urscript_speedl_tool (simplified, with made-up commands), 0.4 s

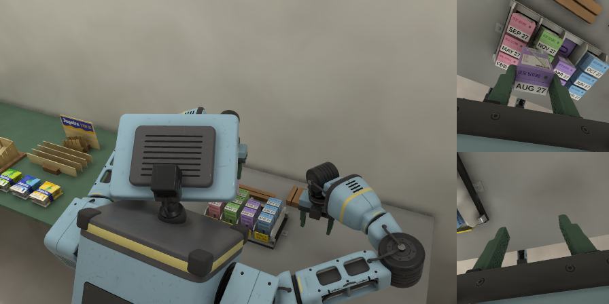R 230 953 849, 0 100 1, 90 1 -43, 72. L -33 897 1050, 0 100 0, 98 0 -21, 46. Base. Camera 1104, -3 61 80, 100 5 0

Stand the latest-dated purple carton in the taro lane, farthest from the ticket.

right: speedl(in_tool([-0.015, 0.084, -0.003, -0.01, -0.01, 0.00]), a=5)
right: rq_move(89)
left: speedl(in_tool([0.030, 0.194, 0.008, 0.00, 0.01, 0.50]), a=5)
left: rq_move(154)
set_base([0.000, 0.000, 0.000])
